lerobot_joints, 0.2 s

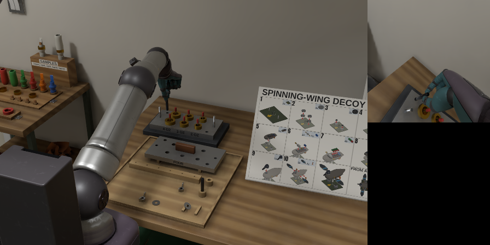R joints -1 66 24 37 -34 42 18, 835 120 112, 3 0 -100, 100 6 3, 0, tips 15 35 124, 16 56 125, 6 45 63, -10 42 56, -22 42 51. Torso joints 686. Base. Camera -688 -551 943, 81 32 -49, 36 -93 -1
{"j1.pos": -1.1, "j2.pos": 66.4, "j3.pos": 24.0, "j4.pos": 37.0, "j5.pos": -34.4, "j6.pos": 41.7, "j7.pos": 18.5, "grip.pos": 0, "thumb_x.pos": 15.4, "thumb_y.pos": 35.5, "thumb_z.pos": 123.9, "index_x.pos": 16.1, "index_y.pos": 55.7, "index_z.pos": 125.1, "middle_x.pos": 6.3, "middle_y.pos": 45.2, "middle_z.pos": 62.7, "ring_x.pos": -9.9, "ring_y.pos": 42.1, "ring_z.pos": 56.0, "little_x.pos": -21.9, "little_y.pos": 41.9, "little_z.pos": 50.7, "t1.pos": 686.5, "forward.pos": 0.0, "left.pos": 0.0, "turn_left.pos": 0.0}

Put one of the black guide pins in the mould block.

{"j1.pos": -1.2, "j2.pos": 66.9, "j3.pos": 24.0, "j4.pos": 36.5, "j5.pos": -34.3, "j6.pos": 41.2, "j7.pos": 18.5, "grip.pos": 0, "thumb_x.pos": 16.5, "thumb_y.pos": 44.8, "thumb_z.pos": 121.0, "index_x.pos": 18.1, "index_y.pos": 46.6, "index_z.pos": 121.3, "middle_x.pos": 6.3, "middle_y.pos": 45.2, "middle_z.pos": 62.5, "ring_x.pos": -10.0, "ring_y.pos": 42.3, "ring_z.pos": 55.9, "little_x.pos": -21.5, "little_y.pos": 41.9, "little_z.pos": 50.5, "t1.pos": 686.5, "forward.pos": 0.0, "left.pos": 0.0, "turn_left.pos": 0.0}
